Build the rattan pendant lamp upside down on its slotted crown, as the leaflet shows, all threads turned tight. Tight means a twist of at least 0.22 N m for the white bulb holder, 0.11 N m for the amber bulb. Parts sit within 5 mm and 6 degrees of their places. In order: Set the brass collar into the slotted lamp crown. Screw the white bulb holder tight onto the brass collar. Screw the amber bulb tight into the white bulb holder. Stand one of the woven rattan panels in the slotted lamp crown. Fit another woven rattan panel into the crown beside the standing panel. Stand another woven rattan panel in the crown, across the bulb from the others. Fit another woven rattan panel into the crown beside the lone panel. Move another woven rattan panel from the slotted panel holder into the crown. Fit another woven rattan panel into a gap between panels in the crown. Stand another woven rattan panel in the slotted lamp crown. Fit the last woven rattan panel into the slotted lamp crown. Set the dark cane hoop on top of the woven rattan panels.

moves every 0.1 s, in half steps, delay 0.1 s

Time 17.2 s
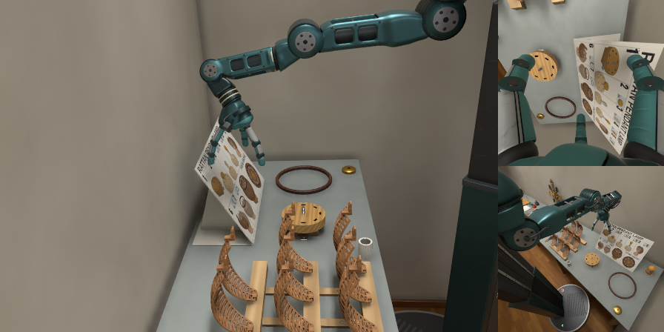C527 R482645562500600500426500567148t500416653i573542653m427542653e532567570

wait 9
R501502502
R509508514499506496500t500506500i495497500m505497500
R518518530499514492500t500512500i490494500m510494500
R530528547498524488500t500511500i490494500m510494500
R538536559497530484500t500509500i491495500m509495500
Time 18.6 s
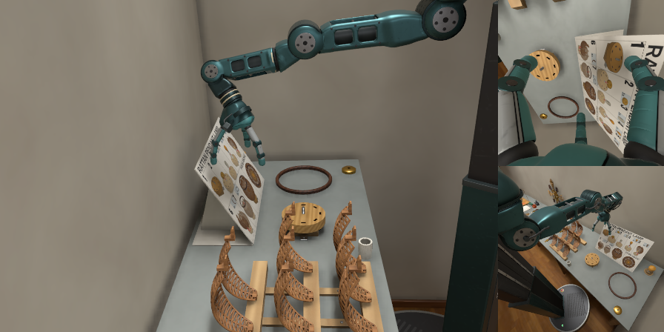C527 R485647566504600500431503572134t500425653i565538653m435538653e532570574

R542540566497532484500t500506500i491495500m509495500
R545542568497530484500t500505500i491495500m509495500
R548540565497530484500t500505500i491495500m509495500
R550538564497528484500t500507500i491495500m509495500
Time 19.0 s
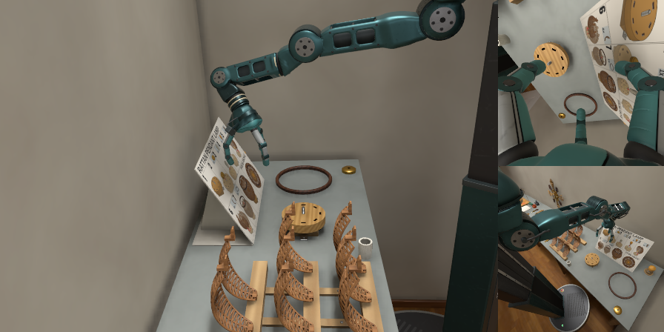C527 R494656580516599495450512586113t500433653i555532653m445532653e536576585

R550536566498528486500t500508500i490495500m509495500
R551538568498528486500t500508500i490494500m510494500
R550536566498528488500t500508500i496498500m508495500
R554536563498528488500t500508500i496498500m504498500
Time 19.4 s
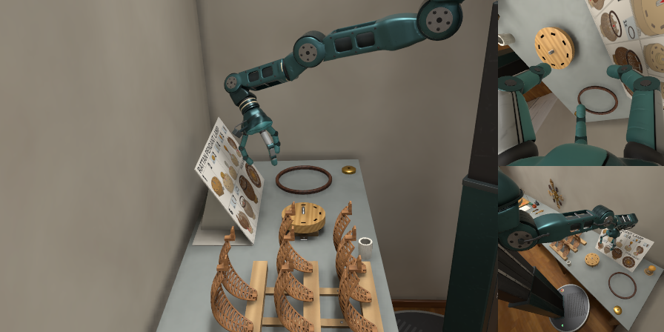C527 R505664594524596489471518594090t500442653i544525653m456525653e542584596

R551532561499526490500t500508500i497498500m503498500
R549532556499524492500t500508500
R539524544500520494500t500505499i489494498m510494498
R529516531501514496500t500501500i499499500m501500500
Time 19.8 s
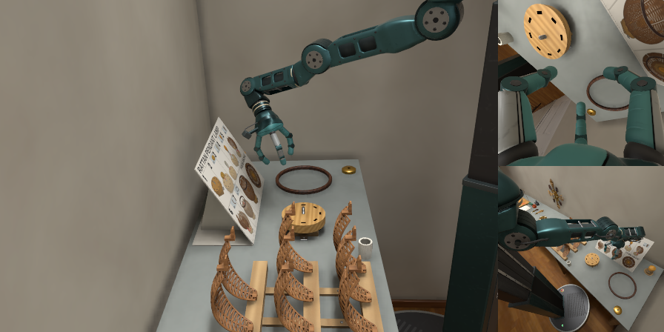C527 R514670605528595483488520597079t500451653i541524653m459523653e547588603

R513508515t500501500
R501502504500502500500
Ri502501500
R500500500
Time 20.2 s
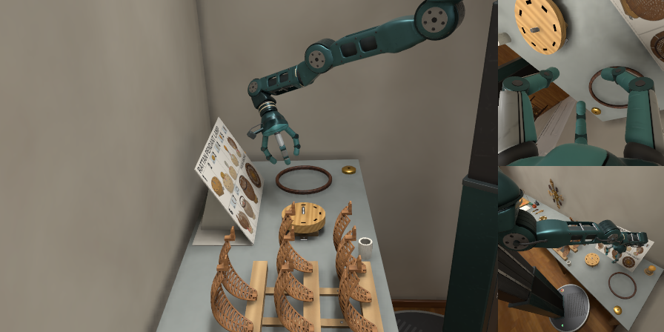C527 R518672609529594481495521598075t500453653i539523653m461523653e549590606

hold
hold
hold
R502504508500502500500
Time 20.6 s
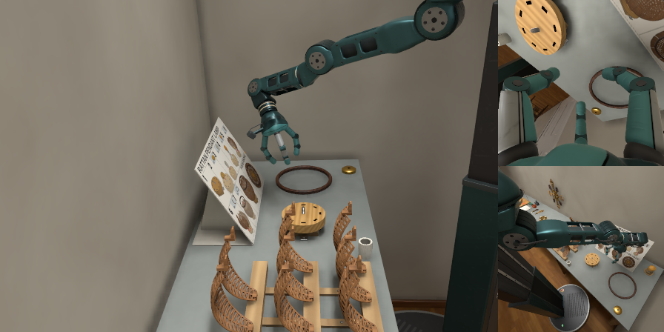C527 R518672609529594481495521598076t500454653i540523653m461523653e549590606

R510514524503508501500
R524526549504516505500
R539538576507524508500e546536538
R556548598509530510500e570556541
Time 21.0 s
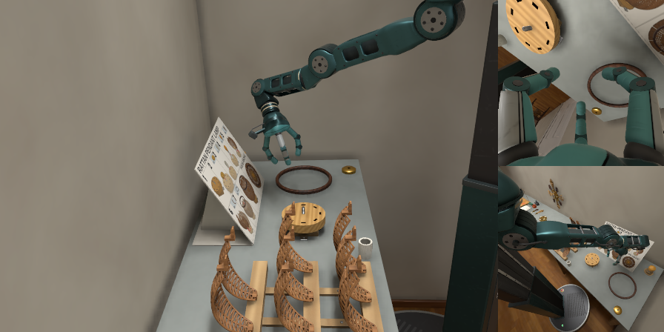C527 R521676617525595481503519598076t500454653i540523653m461523653e556596611

R576556608512536511500e586572538
R595560613514542510500e601574533
R610560608514544510500
R623556597516546510500
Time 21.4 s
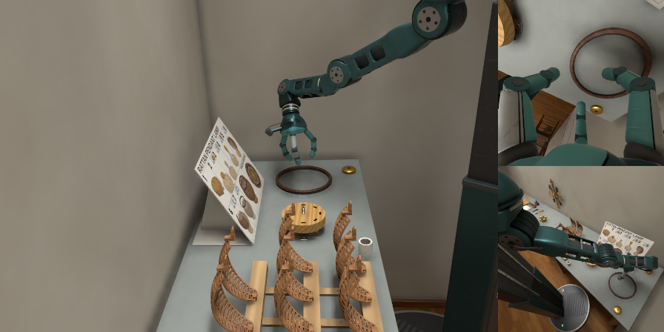C527 R537688640513598484529512595076t500454653i540523653m461523653e576610619

R631550582518546509500
R629544564519542507500
R620534548516538505500
R605526532513532502500
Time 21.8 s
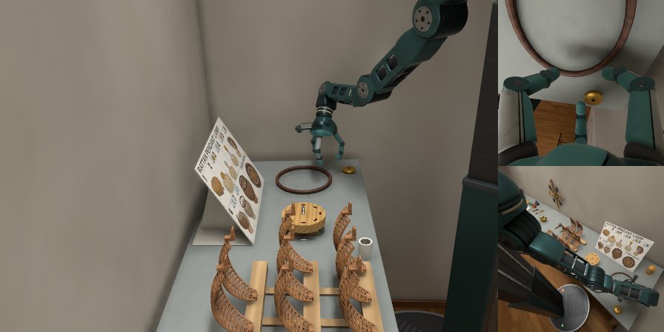C527 R564698657502600493557505582076t500454653i540523653m460523653e598624616

R582520520511526501500
R556514511508518499500
R531506505506510500500
hold
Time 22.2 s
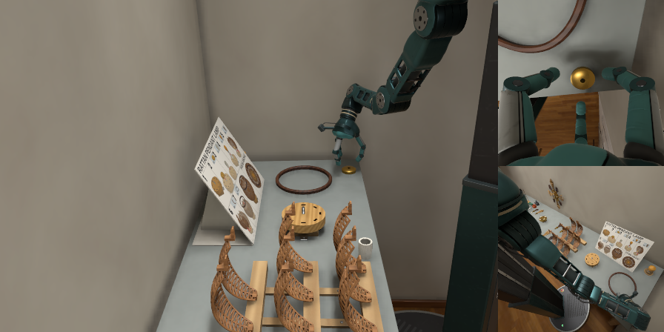C527 R580702661500600500571501571076t500454653i540523653m460523653e607629611

hold
hold
hold
R502506499
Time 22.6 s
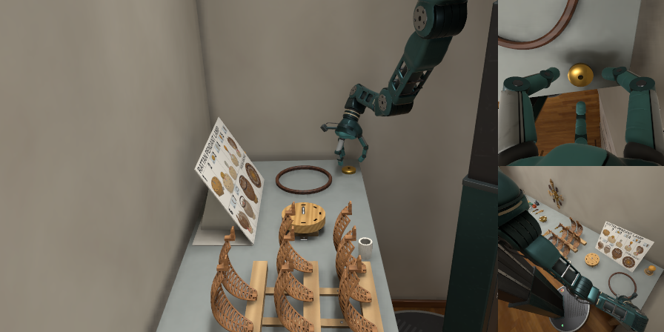C527 R580702661500600500571500570076t500454653i540523653m460523653e607630610

R506514498498500501500
R506524498
R504530499t500503500i497499500m503498500
R501534497t500503499i496498499m504498499
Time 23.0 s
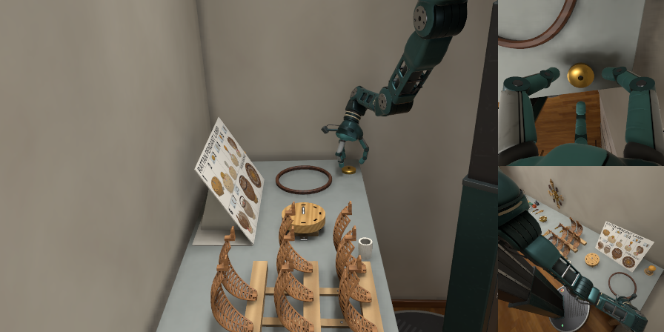C527 R581704661500600500571501570076t500454653i540523653m460523653e607629612

R500534500t500509499i489494498m511494498
R498526501t500502500i498499500m503498500
R500518500m499501501
R500510500i504502501
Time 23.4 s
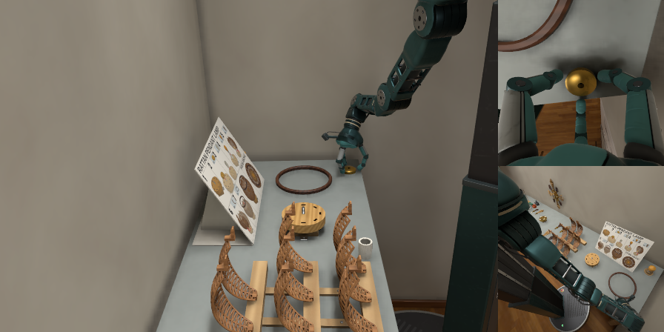C527 R581712661500600499571501570062t500459652i534519652m467519652e606627615

Rm497502500
hold
Rt500503500i498499500m502499500
Rt500505500i496498500m504498500
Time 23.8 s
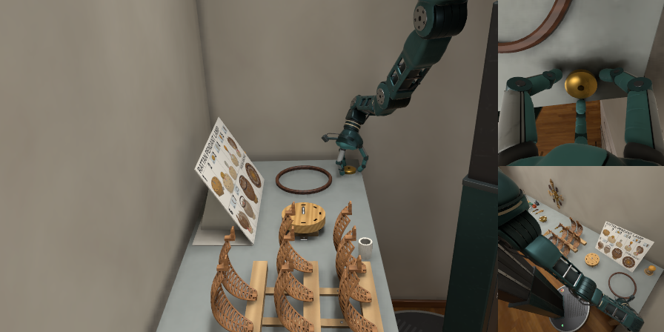C527 R581712661500600500571500570066t500458653i536521652m465520652e606626615

Rt500505500
Rt500505500i496498500m504498500
Rt500505500i496498500m504498500
Rt500505500i496498500m504498500
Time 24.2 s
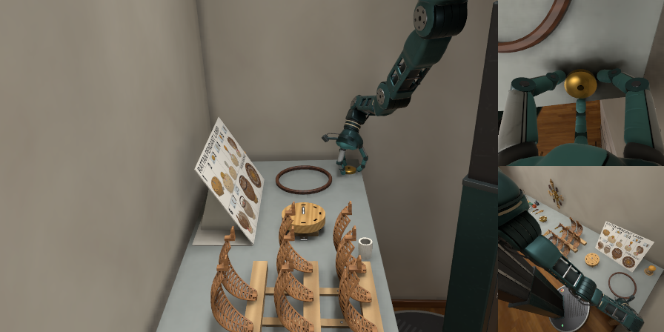C527 R581712661500600500571500570057t500464652i533519652m468518652e606626615

Rt500505500i496498500m504498500
Rt500505500i496498500m504498500
Rt500501500i496498500m504498500
Rt500504499i496498499m504498499
Rt500510497i488493496m512493496
Rt500516494i481489492m519489492
Rt500517493i479488491m521488491
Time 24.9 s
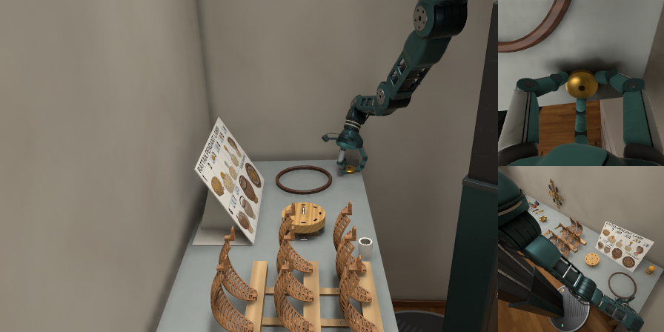C527 R581712661500600500571500570049t500469653i529517652m471517652e606626615

hold
hold
R500486500
R500470500
R497458499
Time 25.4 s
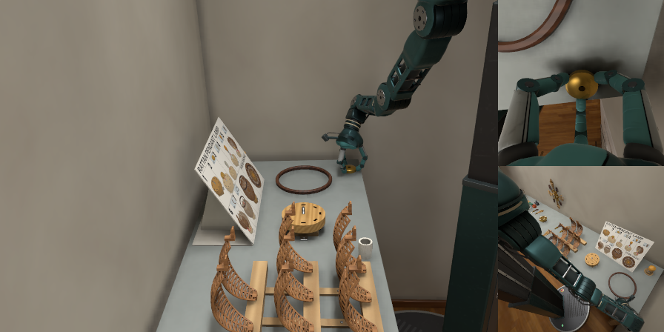C527 R581709661500600500571500570047t500470652i528516652m472516652e607628613

R496454493
R484456478500498500500
R471458455
R454462429500496500500
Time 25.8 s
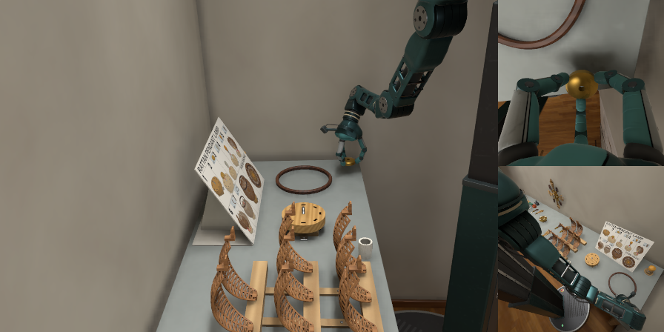C527 R579701658499600500570500571047t500470652i528516652m472516652e607631608

R441466408502496499500
R432472393502492499500
R431474388501490502500
R430476386499484503500
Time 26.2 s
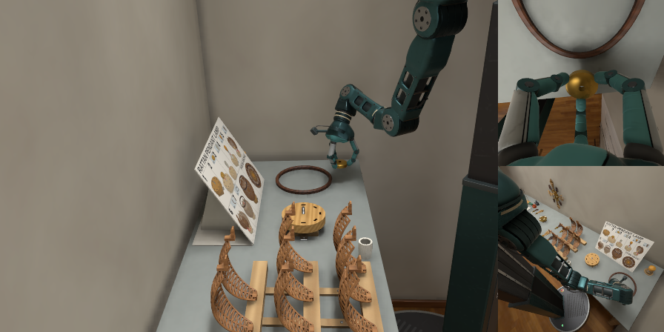C527 R565694634500600501566499575047t500470652i528516652m472516652e605640588

R430478386499480503500
R433480387498476501500
R432480385498470501500
R432480385498466501500
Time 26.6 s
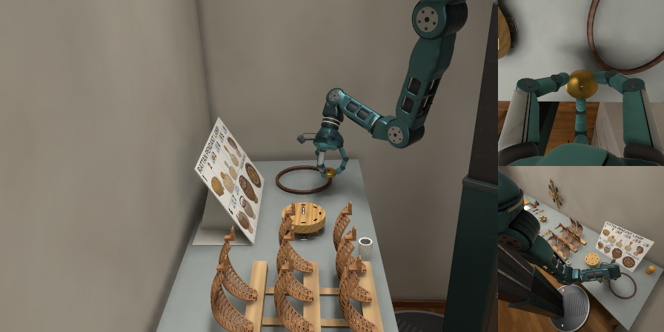C527 R553690613500600501555500584047t500470652i528516652m472516652e605642578

R432480385498464501500
R432482385498462501500
R432484385496462501500
R437490394496466501500
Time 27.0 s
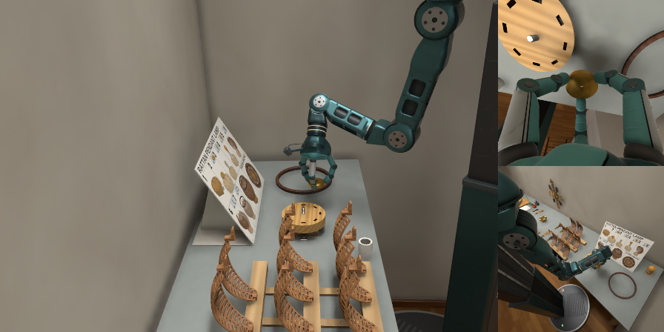C527 R539686588500600501531500595047t500470652i528516652m472516652e602643573

R443498407496470499500
R455508430498478501500
R470516453498486501500
R484524478498492501500
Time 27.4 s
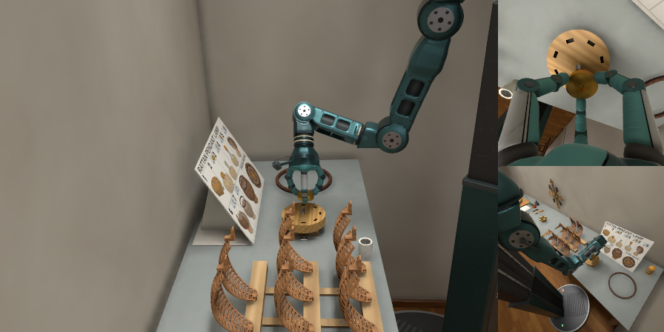C527 R529686569501600499512501599047t500470652i528516652m472516652e594641570

R494526495
R499518503
hold
hold
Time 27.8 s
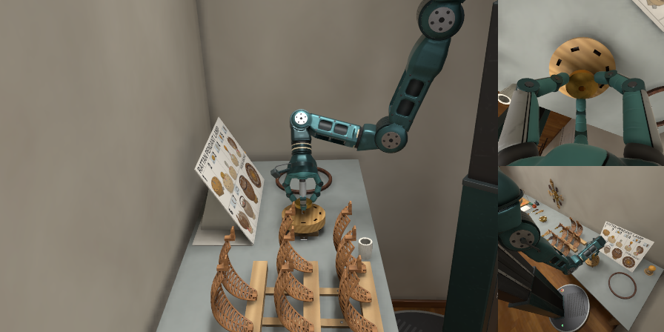C527 R528691568501600499510501600047t500470652i528516652m472516652e593641570

hold
R500504500
R500508500501500502500
R500508500
R500510500
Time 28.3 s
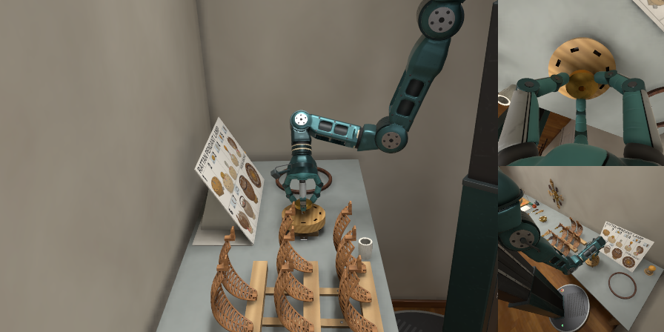C527 R528692568500600499510501600047t500470652i528516652m472516652e593641570

R500516500
R500520500
R500522500
R500522500
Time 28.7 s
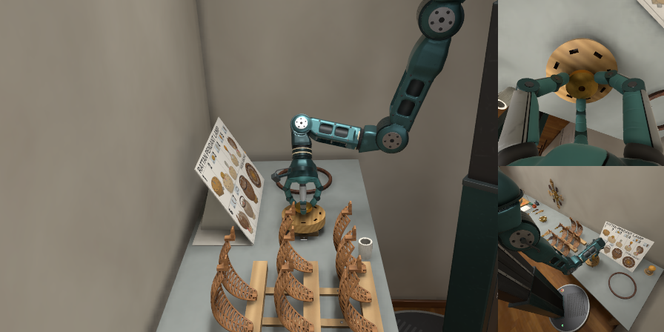C527 R528695568500600499510501600047t500470652i528516652m472516652e593641570

R500516500
R500510500
R500506500
hold
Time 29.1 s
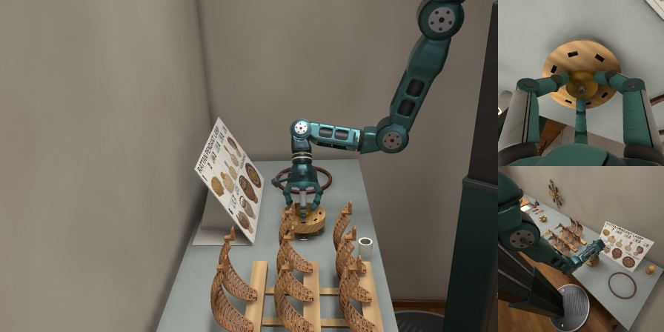C527 R528698568500600499510501600047t500470652i528516652m472516652e593641570

hold
Rt500508498i490494497m510494497
Rt500501500i499500500m500500501
Rt500499500i501500500m499500500
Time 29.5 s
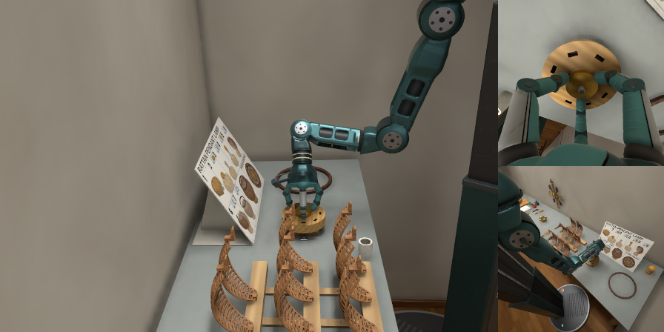C527 R528698568500600499510501600047t500470652i528516652m472516652e593641570

Rt500499500i501501500m498501500
Rt500498500i501501500m498501500
Rt500498499i502501500m497501500
Rt500490499i508505500m491505500
Rt500491500i510506501m490506501
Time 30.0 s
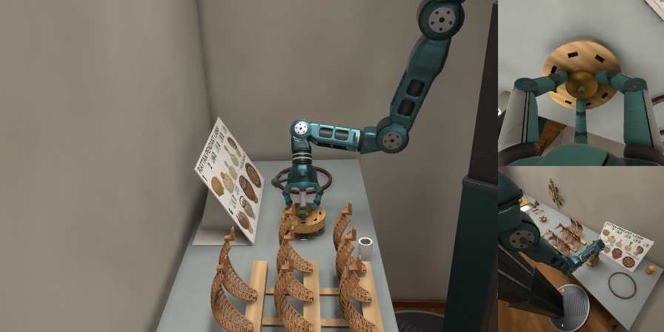C527 R528698568500600499510501600053t500466652i530517652m470517652e593641570

Ri511506501m489506501
Ri508505501m492505501
Ri506504500
R500502500m495503501
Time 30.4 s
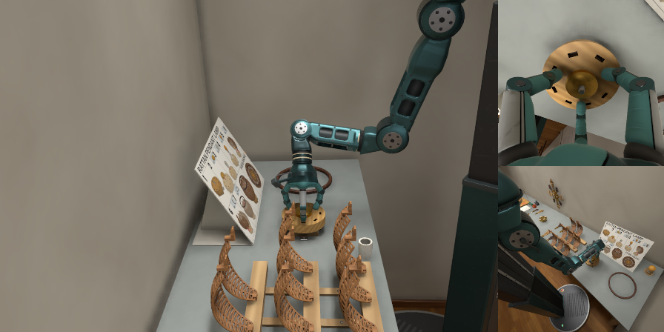C527 R528698568500600499510501600073t500458652i540523652m461523652e593641570

R500494500
R502476499i499500500m497502501
R504460499501496504500i495497500m502499500
R507450496505488509500m505497499
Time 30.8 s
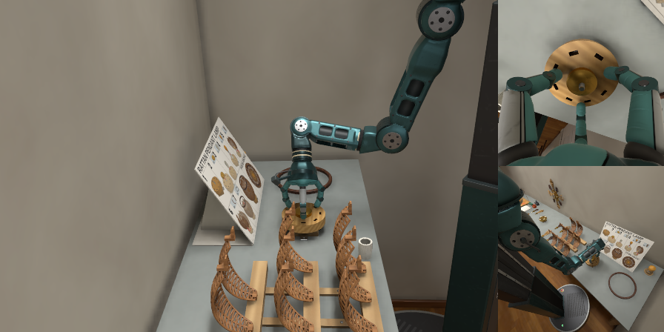C527 R528695568499600499509501600077t500458653i542524652m457525653e593641570

R515456487510470520500m506497499
R522470478517444534500i498499500m504498500
R531484471524426543500t500504500i496498500m503498500
R535494470529418543500i496498500m504498500
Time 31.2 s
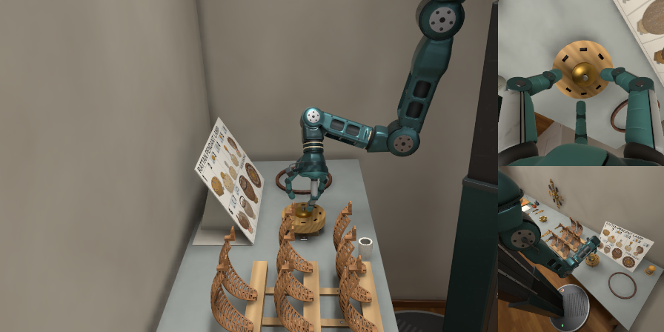C527 R531687564475597506474487596068t500458653i537521652m463521652e605644566

R535500470532416540500t500502500i498499500m502499500
R533502471534414535500t500507498i491495498m509495498
R531504471534410529500t500501500i499499500m501499500
R529504472534408523500t500506499i493496499m507496499
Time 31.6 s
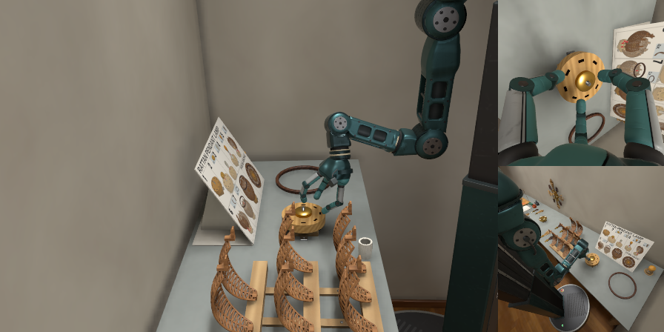C527 R538687558447585502431455557055t500465652i531518651m469518651e621644563

R527504473535408518500t500497501i502501501m498501501
R528504474536408516500i502501501
R528502474537408511500
R528502474537408509500
